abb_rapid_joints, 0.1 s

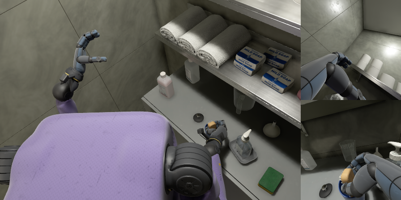R joints -24 13 0 114 -21 -36 103, 391 -325 119, 69 36 -63, 46 -89 -1, 32, tips 17 14 106, 26 61 107, 7 61 107. L joints 28 1 -15 136 23 -51 72, 432 57 610, 33 -94 9, -84 -34 -43, 83, tips 17 11 104, 26 -92 107, 7 -92 107. Torso joints 528. Camera -187 -301 1120, 58 23 -78, 10 -97 -21
T_ROB_R: MoveAbsJ [-23.5,13.2,0.2,114.0,-20.8,-36.0,103.2], vmax, fine, tool0;
T_ROB_R: g_MoveTo 31.6;
T_ROB_R: Set_thumb [16.8,14.1,105.6];
T_ROB_R: Set_index [26.3,61.3,106.7];
T_ROB_R: Set_middle [7.2,61.3,106.7];
T_ROB_L: MoveAbsJ [27.7,0.7,-15.3,136.5,23.1,-51.1,72.4], vmax, fine, tool0;
T_ROB_L: g_MoveTo 82.6;
T_ROB_L: Set_thumb [16.7,10.8,104.2];
T_ROB_L: Set_index [26.3,-91.7,106.6];
T_ROB_L: Set_middle [7.2,-91.7,106.6];
Set_torso [527.7];

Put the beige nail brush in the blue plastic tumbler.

T_ROB_R: MoveAbsJ [-23.5,13.2,0.2,114.1,-20.8,-36.0,103.2], vmax, fine, tool0;
T_ROB_R: g_MoveTo 37.2;
T_ROB_R: Set_thumb [16.8,10.2,105.6];
T_ROB_R: Set_index [26.3,65.3,106.7];
T_ROB_R: Set_middle [7.2,65.4,106.7];
